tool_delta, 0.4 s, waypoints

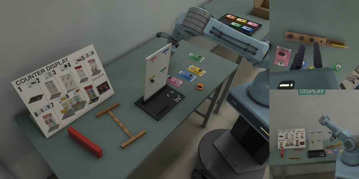R 196 741 1097, -36 91 20, 6 -19 98, 26. Base. Camera 850, 0 70 71, 100 0 0

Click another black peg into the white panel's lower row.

R494508518523480492500 B500500500
